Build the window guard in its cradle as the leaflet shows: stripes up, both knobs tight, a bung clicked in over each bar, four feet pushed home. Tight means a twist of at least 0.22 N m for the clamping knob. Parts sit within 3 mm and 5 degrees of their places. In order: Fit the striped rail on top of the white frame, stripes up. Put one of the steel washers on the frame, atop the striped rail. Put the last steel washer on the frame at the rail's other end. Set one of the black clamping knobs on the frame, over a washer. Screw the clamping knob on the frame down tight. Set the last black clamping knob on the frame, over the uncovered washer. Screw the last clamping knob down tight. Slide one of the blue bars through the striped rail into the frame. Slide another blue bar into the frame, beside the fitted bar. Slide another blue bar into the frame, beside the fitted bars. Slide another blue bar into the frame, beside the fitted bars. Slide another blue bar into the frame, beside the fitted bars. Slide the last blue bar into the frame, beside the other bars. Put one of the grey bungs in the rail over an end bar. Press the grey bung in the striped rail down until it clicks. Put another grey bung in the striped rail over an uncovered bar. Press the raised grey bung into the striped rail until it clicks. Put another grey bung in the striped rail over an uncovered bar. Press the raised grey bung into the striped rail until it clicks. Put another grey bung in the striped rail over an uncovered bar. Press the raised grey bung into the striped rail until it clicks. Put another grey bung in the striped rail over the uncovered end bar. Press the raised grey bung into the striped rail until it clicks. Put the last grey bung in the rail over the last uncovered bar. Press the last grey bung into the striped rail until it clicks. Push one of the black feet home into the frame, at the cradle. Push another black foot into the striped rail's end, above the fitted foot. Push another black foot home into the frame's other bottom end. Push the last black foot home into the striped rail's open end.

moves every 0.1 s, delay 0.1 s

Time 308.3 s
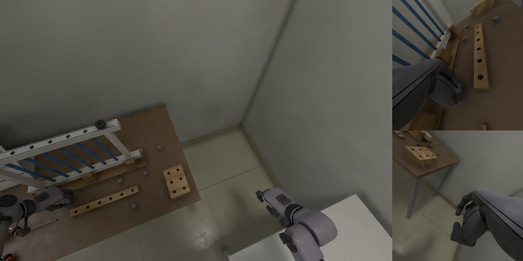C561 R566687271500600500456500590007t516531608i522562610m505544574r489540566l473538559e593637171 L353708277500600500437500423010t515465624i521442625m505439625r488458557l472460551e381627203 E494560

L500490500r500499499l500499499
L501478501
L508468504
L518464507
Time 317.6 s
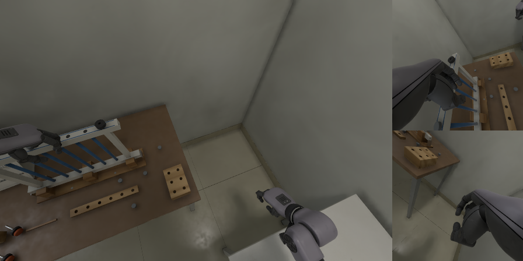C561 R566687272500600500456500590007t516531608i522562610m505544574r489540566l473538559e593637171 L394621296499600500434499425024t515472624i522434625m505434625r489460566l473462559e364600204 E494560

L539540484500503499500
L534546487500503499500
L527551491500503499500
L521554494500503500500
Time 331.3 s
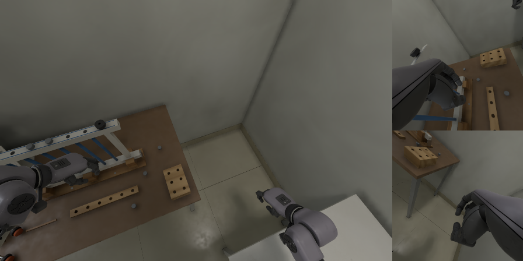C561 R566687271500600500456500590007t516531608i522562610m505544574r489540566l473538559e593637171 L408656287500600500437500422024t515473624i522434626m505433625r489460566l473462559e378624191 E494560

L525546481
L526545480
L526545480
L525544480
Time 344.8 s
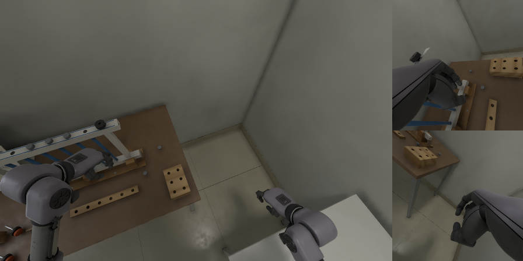C561 R566687271501600500456500590007t516531608i522562610m505544574r489540566l473538559e592637171 L420653295501600500459501409024t515473625i522434626m505434625r489460566l473463560e410647205 E494560

L528551510
L527548516500500501500
L526547521
L526545527
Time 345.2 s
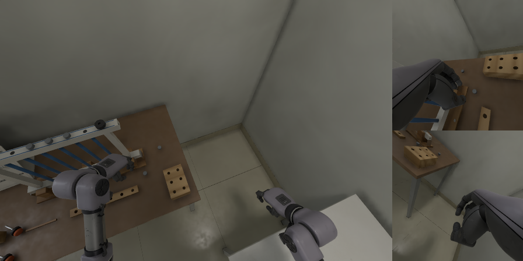C561 R566687271501600500456500590007t516531608i522562610m505544574r489540566l473538559e592637171 L433676302501600499459500409024t515473625i522434626m505434625r489460566l473463560e437654207 E494560

L525543532
L523537538
L521533542
L519527547
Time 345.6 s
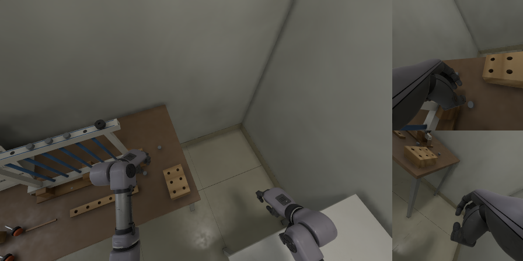C561 R566687271501600500456500590007t516531608i522562610m505544574r489540566l473538559e592637171 L443691317500600499458499409024t515473625i522434626m505434625r489460566l473463560e450652218 E494560

L518523551
L515515554
L511509553
L506503542
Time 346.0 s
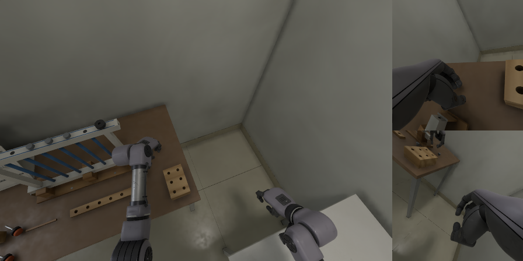C561 R566687272500600500456500590007t516531608i522562610m505544574r489540566l473538559e592637171 L449697338500600499458499409024t515473625i522434626m505434625r489460566l473463560e453644237 E494560

L503500530
L501499516
hold
L499500501
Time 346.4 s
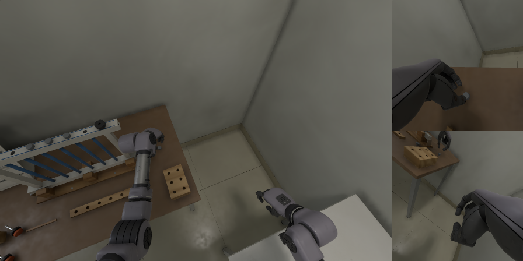C561 R566687271500600500456500590007t516531608i522562610m505544574r489540566l473538559e592637171 L450697343500600500458500409024t515473625i522434626m505434625r489460566l473463560e452640244 E494560

hold
hold
hold
hold
L499510501
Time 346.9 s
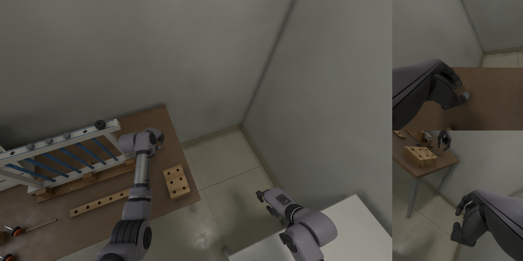C561 R566687271500600500456500590007t516531608i522562610m505544574r489540566l473538559e593637171 L450697344500600500458500409024t515473625i522434626m505434625r489460566l473463560e452640244 E494560

L499519502
L499522501
L500520501
L500517500
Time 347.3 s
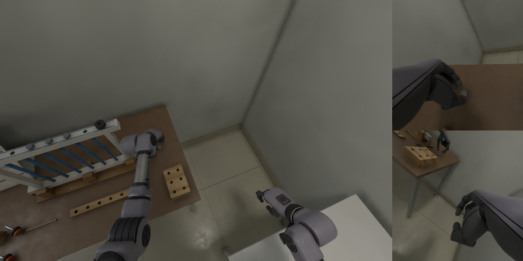C561 R566687271500600500456500590007t516531608i522562610m505544574r489540566l473538559e593637171 L449705344500600500458500409024t515473625i522434626m505434625r489460566l473463560e451639246 E494560

L500511500
L499505500
hold
L500500500
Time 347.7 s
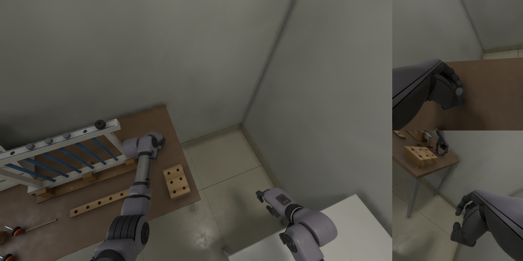C561 R566687271500600500456500590007t516531608i522562610m505544574r489540566l473538559e593637171 L449708344500600500458500409024t515473625i522434626m505434625r489460566l473463560e450638247 E494560

Lt500497500i500502500m500502500
Lt500494500i499506500m500505500
hold
Lt500495500i499506500m500505500
Lt500499500m500505500
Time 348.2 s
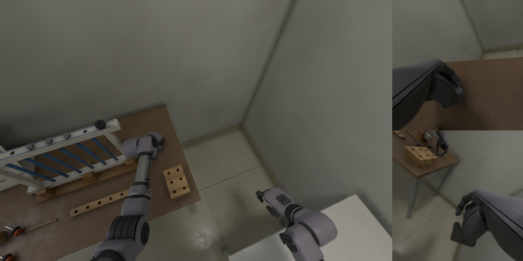C561 R566687271500600500456500590007t516531608i522562610m505544574r489540566l473538559e593637171 L449708344500600500458500409015t515468625i522439626m505438625r489460566l473463560e450638247 E494560

Lt500495498i500504499m500502499
Lt501483494i499508497m500506497r500500498l500500498
Lt503473489i499512495m500510495r500500497
Lt504471488i499514494m500512494l500500497
